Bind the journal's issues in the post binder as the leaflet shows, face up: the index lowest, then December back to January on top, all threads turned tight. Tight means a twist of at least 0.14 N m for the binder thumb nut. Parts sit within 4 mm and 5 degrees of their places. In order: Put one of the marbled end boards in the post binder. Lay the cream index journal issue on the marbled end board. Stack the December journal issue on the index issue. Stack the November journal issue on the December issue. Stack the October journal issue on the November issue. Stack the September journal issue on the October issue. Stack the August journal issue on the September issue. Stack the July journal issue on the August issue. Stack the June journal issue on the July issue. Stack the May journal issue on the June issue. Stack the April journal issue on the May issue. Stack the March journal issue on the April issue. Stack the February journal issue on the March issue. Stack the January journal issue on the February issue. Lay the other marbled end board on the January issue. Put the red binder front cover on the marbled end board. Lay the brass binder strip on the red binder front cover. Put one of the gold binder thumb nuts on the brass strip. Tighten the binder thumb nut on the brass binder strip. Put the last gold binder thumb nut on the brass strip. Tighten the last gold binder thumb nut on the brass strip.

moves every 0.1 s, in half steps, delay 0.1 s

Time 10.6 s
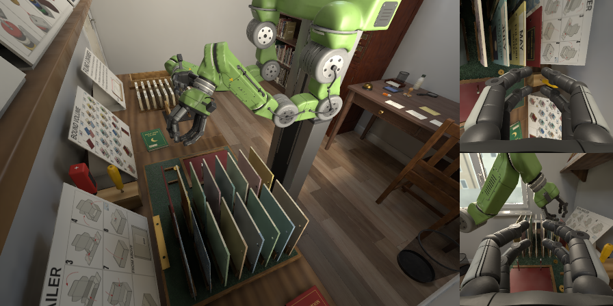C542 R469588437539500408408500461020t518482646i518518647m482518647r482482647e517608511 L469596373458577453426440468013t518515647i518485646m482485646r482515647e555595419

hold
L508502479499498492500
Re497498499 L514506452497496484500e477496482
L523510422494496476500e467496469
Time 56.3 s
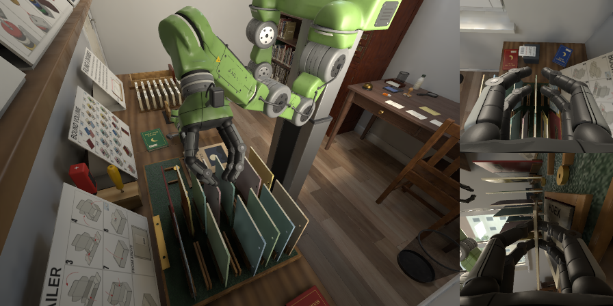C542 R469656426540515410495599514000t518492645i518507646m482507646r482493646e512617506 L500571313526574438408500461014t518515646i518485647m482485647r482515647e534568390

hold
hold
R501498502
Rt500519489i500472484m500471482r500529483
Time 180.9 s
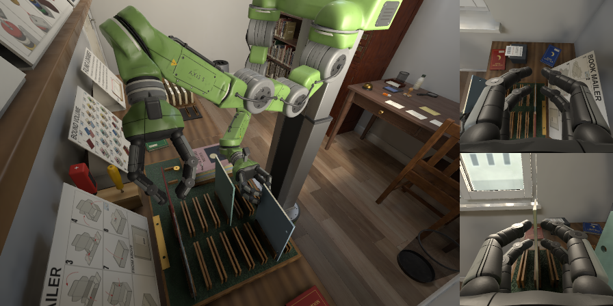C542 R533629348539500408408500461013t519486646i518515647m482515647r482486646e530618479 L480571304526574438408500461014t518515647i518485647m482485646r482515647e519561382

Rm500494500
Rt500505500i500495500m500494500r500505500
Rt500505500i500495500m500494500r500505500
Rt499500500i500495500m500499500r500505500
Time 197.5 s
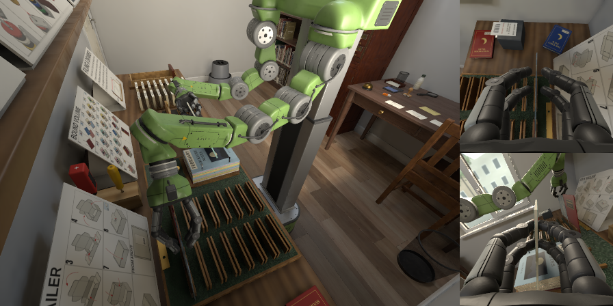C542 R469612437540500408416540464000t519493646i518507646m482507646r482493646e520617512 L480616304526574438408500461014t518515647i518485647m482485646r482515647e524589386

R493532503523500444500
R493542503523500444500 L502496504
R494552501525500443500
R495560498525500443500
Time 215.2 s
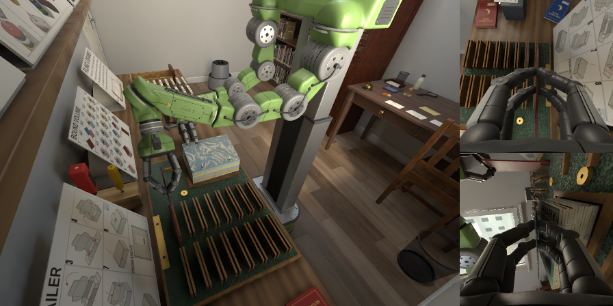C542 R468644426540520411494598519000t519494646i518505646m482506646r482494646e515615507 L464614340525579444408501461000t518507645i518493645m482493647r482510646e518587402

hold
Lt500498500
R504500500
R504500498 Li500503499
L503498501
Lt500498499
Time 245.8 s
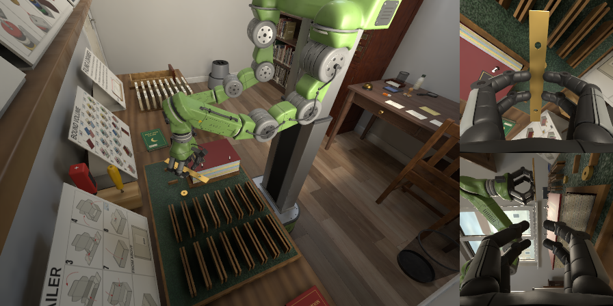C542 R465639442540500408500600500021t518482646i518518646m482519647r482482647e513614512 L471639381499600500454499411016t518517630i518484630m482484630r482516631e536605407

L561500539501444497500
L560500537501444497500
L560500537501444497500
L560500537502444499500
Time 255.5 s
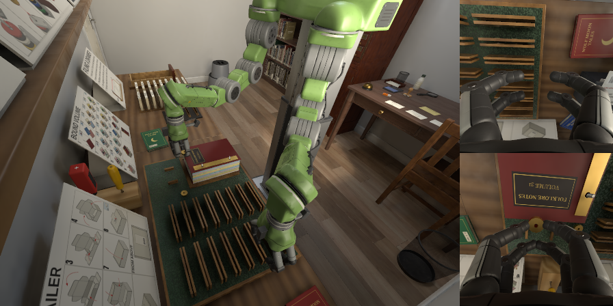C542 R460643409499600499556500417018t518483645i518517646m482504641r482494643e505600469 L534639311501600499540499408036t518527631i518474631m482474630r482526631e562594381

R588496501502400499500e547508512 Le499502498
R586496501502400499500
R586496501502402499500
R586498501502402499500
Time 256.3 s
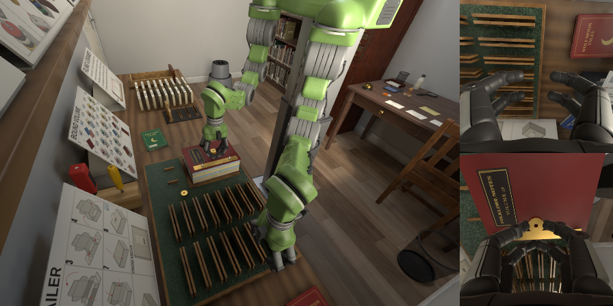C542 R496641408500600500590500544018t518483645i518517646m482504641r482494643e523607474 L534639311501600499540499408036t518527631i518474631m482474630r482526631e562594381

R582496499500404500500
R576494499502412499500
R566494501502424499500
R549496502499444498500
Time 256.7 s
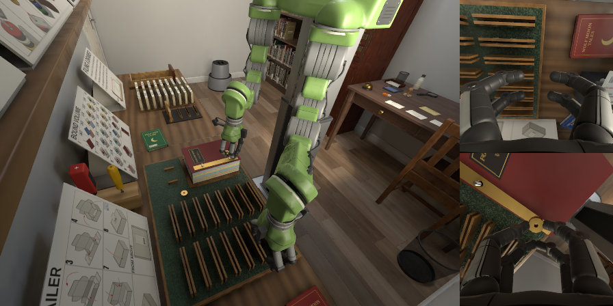C542 R512640407499600500543500590018t518483645i518517646m482504641r482494643e530606477 L534639311501600499540499408036t518527631i518474631m482474630r482526631e562594381

R531498502499462498500
R516498502500480500500
hold
hold
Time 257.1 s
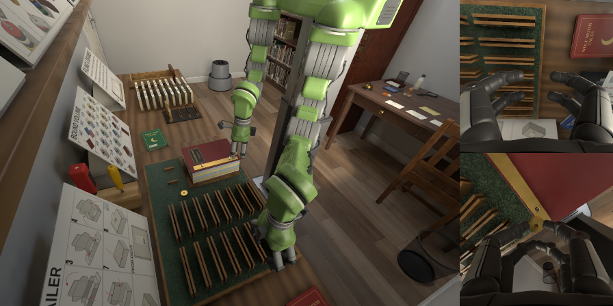C542 R518640407499600500520500598018t518483645i518517646m482504641r482494643e533606478 L534639311501600499540499408036t518527631i518474631m482474630r482526631e562594381

hold
hold
hold
R500498504
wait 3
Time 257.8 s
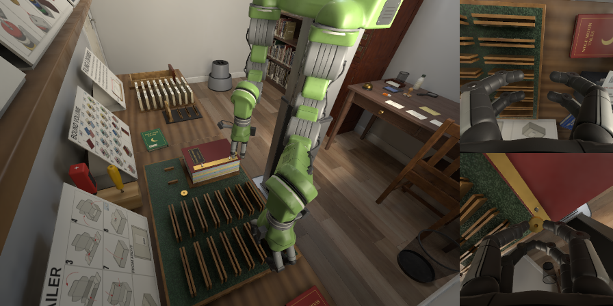C542 R518640407500600500521500598018t518483645i518517646m482504641r482494643e533606478 L534639311501600499540499408036t518527631i518474631m482474630r482526631e562594381

R488504507
R476508510
R478510510
R485508506
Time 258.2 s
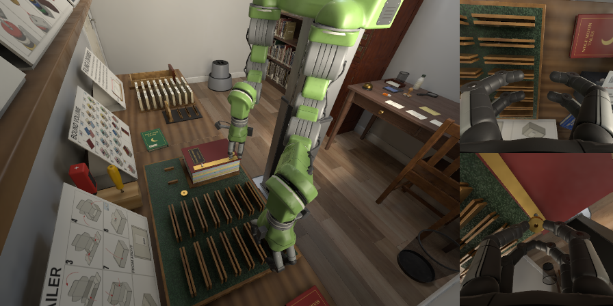C542 R515641408500600500521500598018t518483645i518517646m482504641r482494643e533607478 L534639311501600499540499408036t518527631i518474631m482474630r482526631e562594381

R495508504
R502508504
R503510503
R502512504
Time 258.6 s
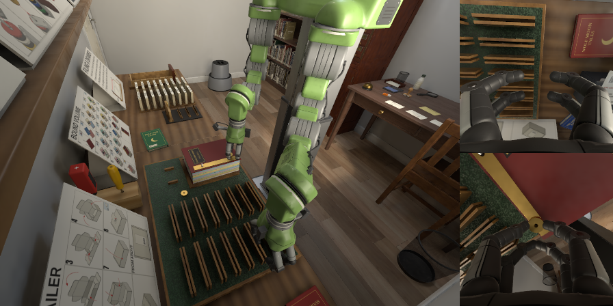C542 R513644409500600500521500598018t518483645i518517646m482504641r482494643e532608479 L534639311501600499540499408036t518527631i518474631m482474630r482526631e562594381

hold
hold
hold
R499498498500528500500
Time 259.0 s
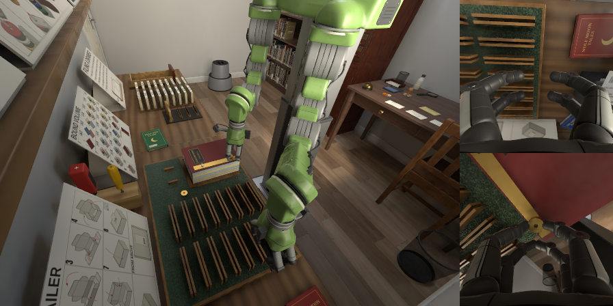C542 R514645409500600500521500598018t518483645i518517646m482504641r482494643e532610479 L534639310501600499540499408036t518527631i518474631m482474630r482526631e562594381

R497496493500560500500
R493496490500588500500
R489496490500604500500
R486496493501614502500
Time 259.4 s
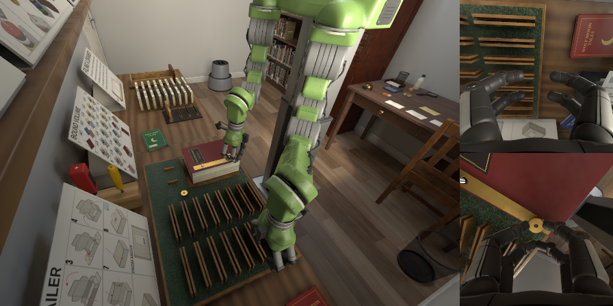C542 R513645407500600501563499578018t518483645i518517646m482504641r482494643e532607478 L534639311501600499540499408036t518527631i518474631m482474630r482526631e562594381

R485496496499616503500
R484498498498616501500
R483496501498616501500
R483496505500616500500
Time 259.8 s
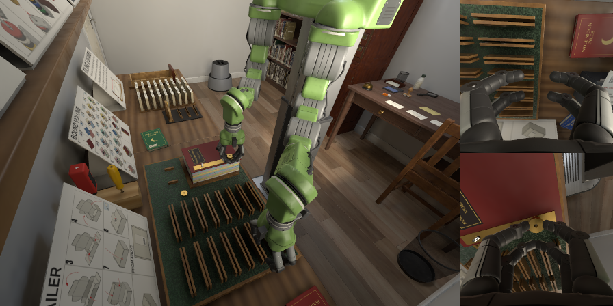C542 R509645405500600500600500505018t518483645i518517646m482504641r482494643e530602477 L534639310501600499540499408036t518527631i518474631m482474630r482526631e562594381

R484498509500614500500
R486498513500614500500 L501498502
R488496516500616500500
R490498517500616500500
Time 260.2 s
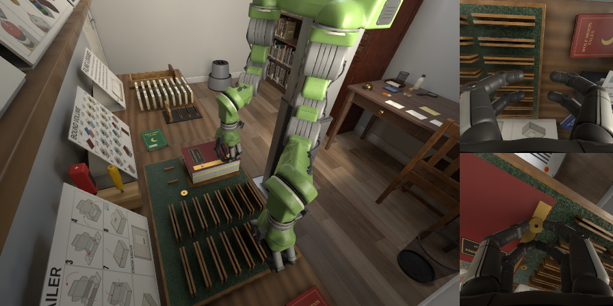C542 R506645406500600500571500429018t518483645i518517646m482504641r482494643e529597478 L534639310501600499540499408036t518527631i518474631m482474630r482526631e562594381

R495498519500616500500
R498498521501616502500
R503498521501614502500e503500512 Le499498498
R506498519500614500500e503514512 Le499496498
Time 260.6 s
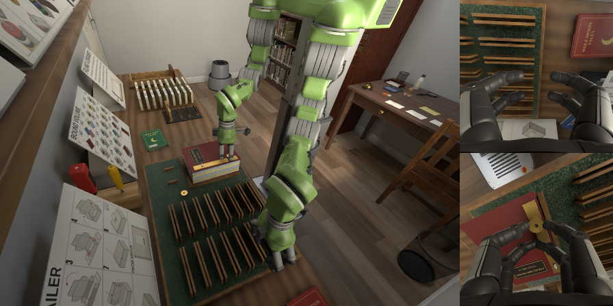C542 R504645410500600500494500400018t518483645i518517646m482504641r482494643e530593482 L534639311501600499540499408036t518527631i518474631m482474630r482526631e562594381

R508498518500616500500e503512512
R512498517500616500500e505508511 Le499496498
R515498513500616500500
R516498511500616500500
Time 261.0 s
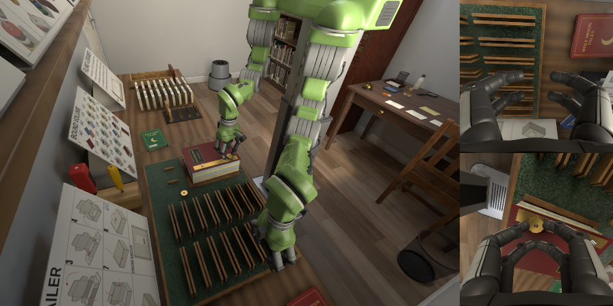C542 R506645413500600500422500437018t518483645i518517646m482504641r482494643e531595485 L534639311501600499540499408036t518527631i518474631m482474630r482526631e562593381

R518498507500616500500
R519498503500616500500
R518498501499614498500
R515498500498598501500
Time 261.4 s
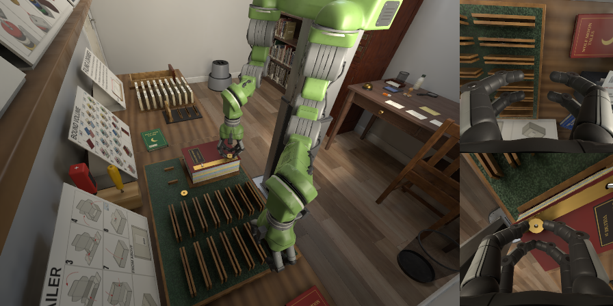C542 R510645414500600501401500515018t518483645i518517646m482504641r482494643e533591487 L534639311501600499540499408036t518527631i518474631m482474630r482526631e562593381

R512498497498576501500
R506498499500544500500
hold
hold
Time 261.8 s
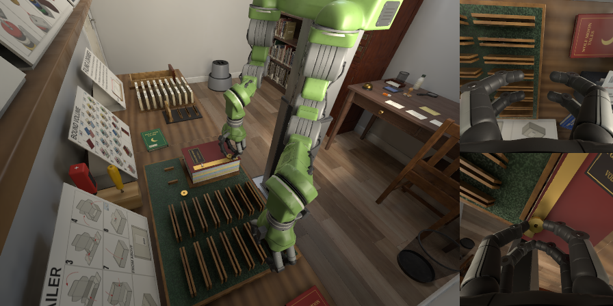C542 R512645413500600500418500558018t518483645i518517646m482504641r482494643e533591487 L534639310501600499540499408036t518527631i518474631m482474630r482526631e562593381

hold
Rt500512495i500481492m500489494r500513493
Rt500501500i500499500m500499500r500501500
Rt500499500i500501500m500501500r500499500
Rt500499500i500502500m500501500r500499500
Rt500499500i500502500m500502500r500499500
Rt500498500i500502500m500502500r500498500
Rt500494500i500505500m500511502r500489501
Rt500493500i500504500m500514504r500486502
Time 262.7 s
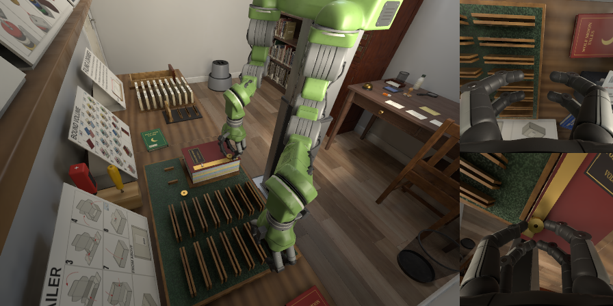C542 R511645413500600500418500558024t518480646i518520646m482507642r482491644e533591487 L534639310501600499540499408036t518527631i518474631m482474630r482526631e562593381

Rt500496500m500514504r500487502
Rt500501500
R499498503500486500500t500502500m500505501r500496501
R496498506500458500500
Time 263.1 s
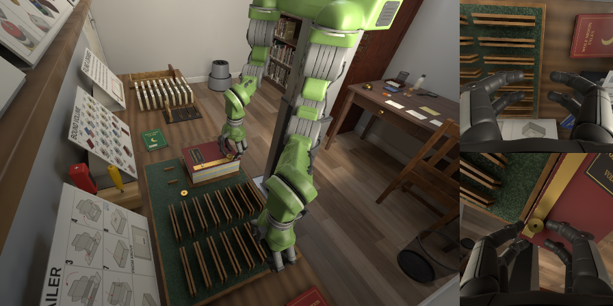C542 R511645413500600500418500558034t518474646i518524646m482521646r482478646e533591487 L534639310501600499540499408036t518527631i518474631m482474630r482526631e562593381

R490498507500428500500
R485500506500404500500m500502500r500499500
R484498503500390500500
R483498501500384500500
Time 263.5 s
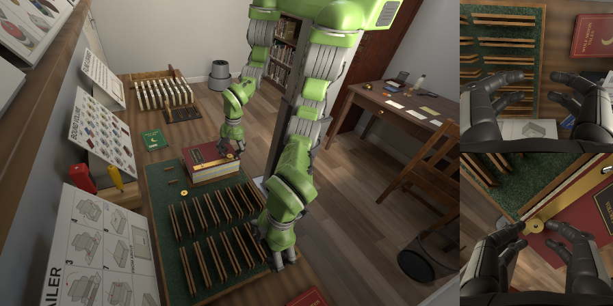C542 R509645414500600500401500514032t518476646i518524646m482524646r482476646e532593487 L534639310501600499540499408036t518527631i518474631m482474630r482526631e562593381

R484500498500384500500
R487500495499384498500
R490498491500384500500
R492498486498384501500
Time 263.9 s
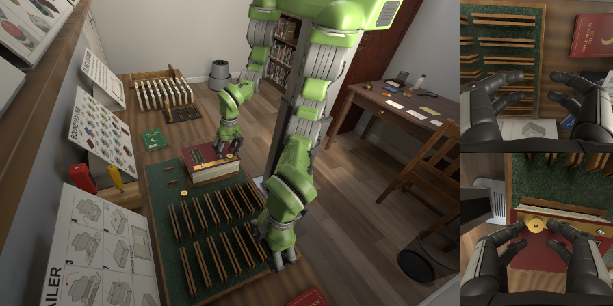C542 R506645413500600501423500436032t518476646i518524646m482525646r482476646e531596485 L534639310501600499540499408036t518527631i518474631m482474630r482526631e562593381

R494498485500384500500
R496498486500384500500
R502498486500384500500
R507500486500384500500
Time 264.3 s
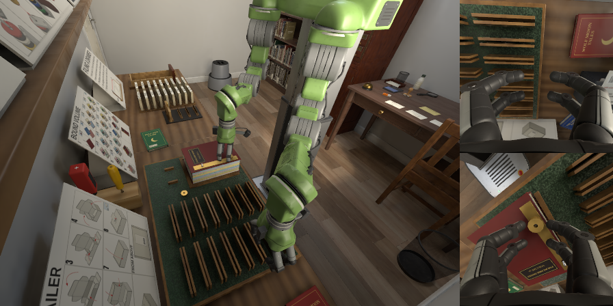C542 R504645410500600500496500400032t518476646i518524646m482525646r482476646e529599481 L534639310501600499540499408036t518527631i518474631m482474630r482526631e562593381

R510498487500384500500
R510498489500384500500
R514498492500384500500
R517500495499384498500
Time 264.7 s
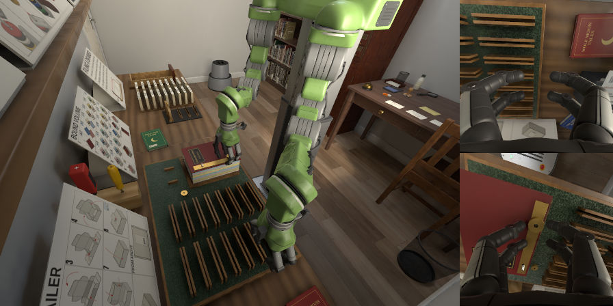C542 R506645406500600501572501431032t518476646i518524646m482525646r482476646e529602477 L534639310501600499540499408036t518527631i518474631m482474630r482526631e562593381

R518498496499384498500e504506494
R518500501498384501500e506500499
R518498505498384501500e509496505 Le499500498
R519500509500384500500e507502506
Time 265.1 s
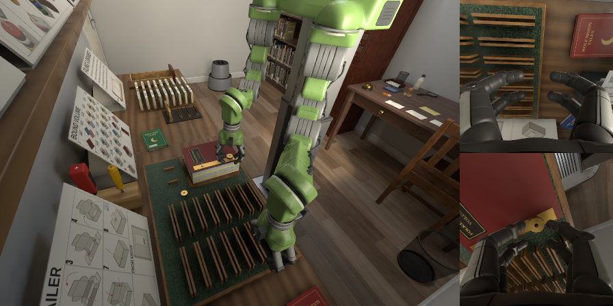C542 R509645405500600500600500508032t518476646i518524646m482525646r482476646e530604476 L534639310501600499540499408036t518527631i518474631m482474630r482526631e562593381

R516498512500384500500e506500508 Le499504498
R514498516500384500500e506500513 Le499504498
R512498517500394500500
R508500514500412500500
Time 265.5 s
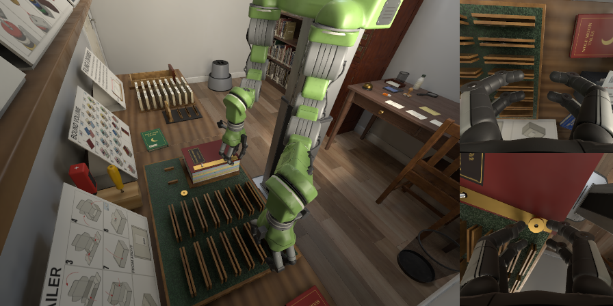C542 R512645407500600500560500580032t518476646i518524646m482525646r482476646e532604479 L534639310501600499540499408036t518527631i518474631m482474630r482526631e562593381

R505500511500440500500
R502498505500472500500
hold
R501498502
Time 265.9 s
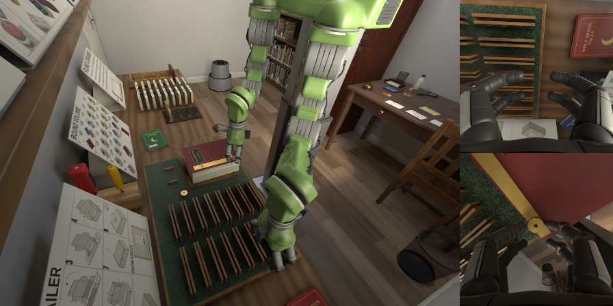C542 R513645409500600500519500598032t518476646i518524646m482525646r482476646e532606480 L534639310501600499540499408036t518527631i518474631m482474630r482526631e562593381

hold
Rt500505500i500495500m500496500r500505500
Rt500510500i500490500m500490500r500510500
Rt500502499i500495499m500496499r500505499
Rt500510496i500484494m500484495r500516494
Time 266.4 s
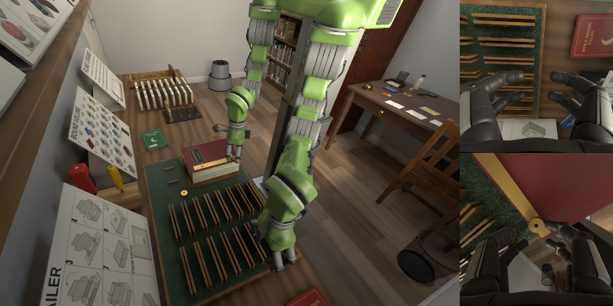C542 R513645409500600500519500598025t518480646i518520646m482522646r482479647e532606480 L534639310501600499540499408036t518527631i518474631m482474630r482526631e562593381

Rt500518491i500472486m500474488r500526487
Rt500524489i500466482m500469484r500531483
R500498500500514500500m500479488r500521488
R498496496500542500500t500524489i500466482m500480489r500520489
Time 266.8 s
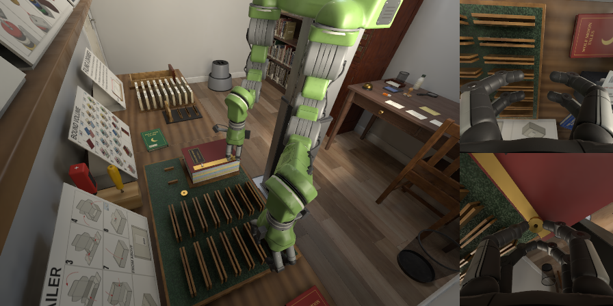C542 R513645409500600500519500598019t518482645i518517645m482506641r482495640e532606480 L534639310501600499540499408036t518527631i518474631m482474630r482526631e562593381

R495496493500574500500
R493498490498600501500
R489498490498614501500
R486498493500620500500
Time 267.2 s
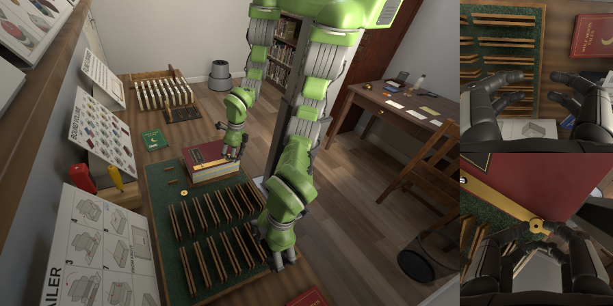C542 R512645407500600500563500578018t518483645i518517645m482506641r482496641e532603479 L534639310501600499540499408036t518527631i518474631m482474630r482526631e562593381

R485498496500620500500
R482498499500620500500
R482498504500620500500
R484498507500618500500
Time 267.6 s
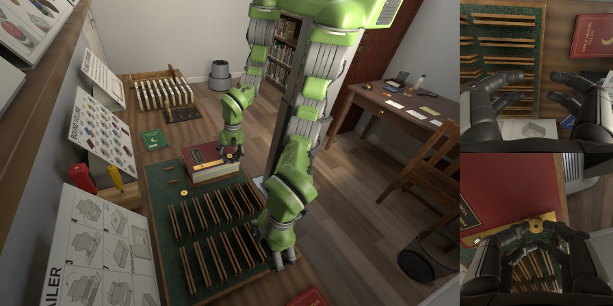C542 R509645405500600500600500503018t518483645i518517645m482506641r482496641e530597478 L534639310501600499540499408036t518527631i518474631m482474630r482526631e562593381

R485498511500618500500
R487498515500620500500
R490498517501620502500e498496510
R493498518501620502500e500506509
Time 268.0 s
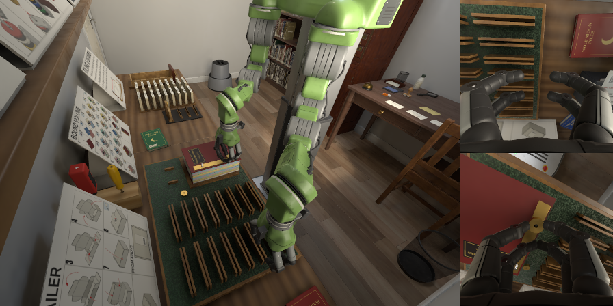C542 R506645407500600500567500426018t518484645i518517646m482506641r482496641e530593480 L534639310501600499540499408036t518527631i518474631m482474630r482526631e562593381

R495498519500620500500e500508511
R501498522500620500500e501508513
R504498520500620500500e503512512
R508498518500620500500e505512511 Le500492500
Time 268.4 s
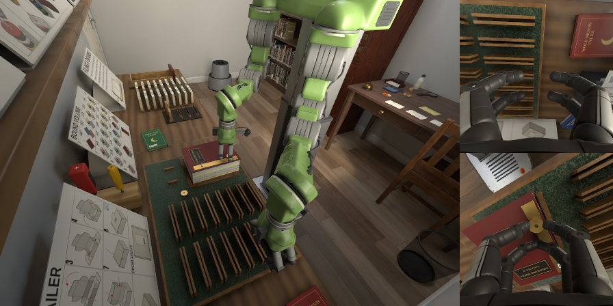C542 R505645410500600500487500401018t518484645i518517646m482506641r482496641e530594483 L534639310501600499540499408036t518527631i518474631m482474630r482526631e562594381

R512498517500620500500e505508511
R514498516500620500500e507506510
R516498512500620500500e506510508 Le499500498
R518498507500620500500e505508507
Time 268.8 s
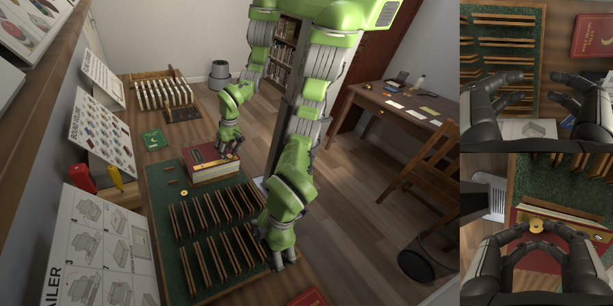C542 R507645413500600500416500446018t518483645i518517646m482506641r482496641e531596485 L534639310501600499540499408036t518527631i518474631m482474630r482526631e562593381

R519498505500620500500e505500502
R520498500500620500500e504498500
R516498497500610500500e504496498
R514498496500592500500
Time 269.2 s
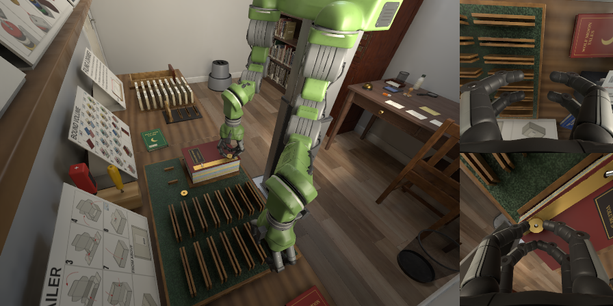C542 R510645414500600500404500529018t518483645i518517645m482506641r482496641e533597486 L534639310501600499540499408036t518527631i518474631m482474630r482526631e562593381

R508498499500562500500
R504498500498530501500
hold
hold
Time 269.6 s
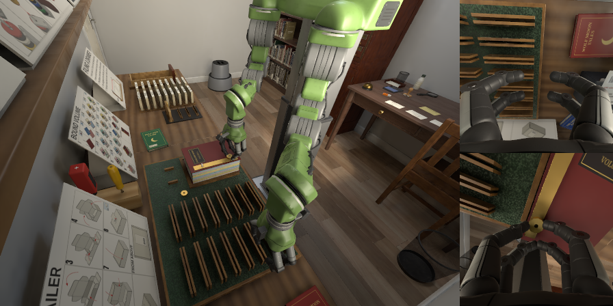C542 R512645413500600501428499570018t518483645i518517645m482506641r482496641e533595486 L534639310501600499540499408036t518527631i518474631m482474630r482526631e562593381

Rt501518493i499473487m500484492r500515492
Rt500506498i500490497m500494498r500505498
Rt500499500i500501500m500501500r500499500
Rr500499500
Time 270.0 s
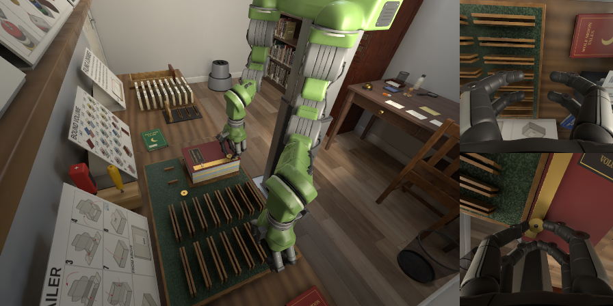C542 R512645413500600500428500570019t518483646i518517646m482506642r482496641e533595486 L534639310501600499540499408036t518527631i518474631m482474630r482526631e562593381

Rt500499500i500502500m500502500r500499500
Rt500498500i500502500m500502500r500498500
Rt500495500i500504500m500507501r500493501
Rt500494500i500504500m500511503r500487503
Rt500496501m500512504r500486504
